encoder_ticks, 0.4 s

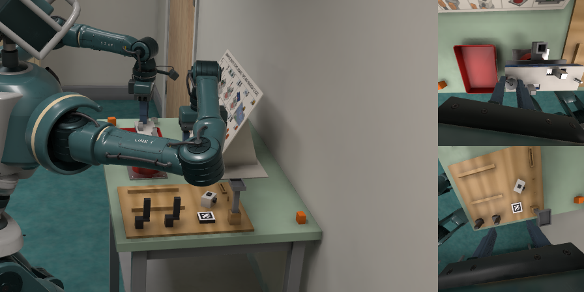R joints 98 70 -77 119 -77 106 -8, 367 -302 187, 0 0 -100, 86 -51 0, 64. L joints 101 24 -96 90 -80 88 -159, 478 69 130, 0 -1 -100, -70 -71 1, 23. Torso joints 319. Base. Camera -716 -1453 930, 64 65 -41, 73 -68 7
3159,2845,1172,3403,1168,3256,1954,64,3196,2320,961,3074,1139,3053,239,23,319,0,0,2048

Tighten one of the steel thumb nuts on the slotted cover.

3159,2844,1172,3403,1168,3256,1954,63,3190,2321,971,3073,1133,3060,120,0,319,0,0,2048
